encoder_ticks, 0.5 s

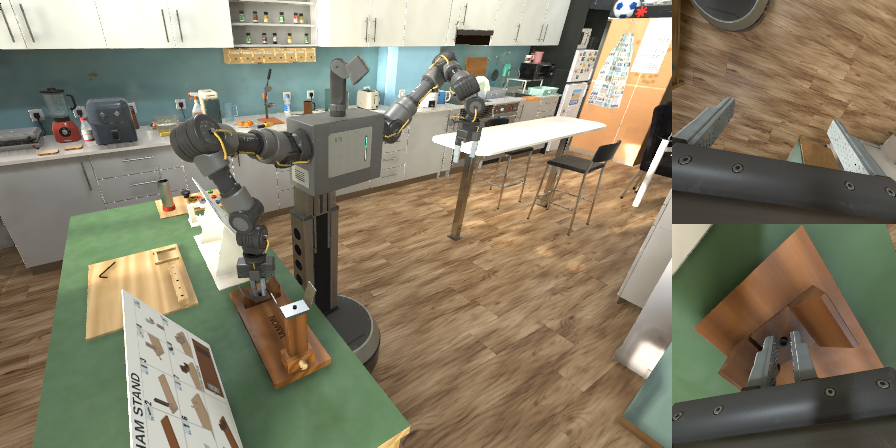R joints -41 121 -16 129 -26 -11 162, 282 -501 909, 1 1 -100, 55 84 1, 17. L joints -4 129 12 129 -67 33 142, 344 454 1190, 0 0 -100, 0 100 0, 110. Torso joints 795. Base. Camera 1117 -860 1638, -68 55 -48, 62 78 1
1585,3426,1863,3510,1750,1920,3895,17,1998,3520,2188,3514,1286,2427,3661,110,795,0,0,2048

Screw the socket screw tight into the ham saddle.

1576,3445,1852,3511,1775,1920,3250,17,2000,3520,2188,3513,1285,2428,3660,110,794,0,0,2048
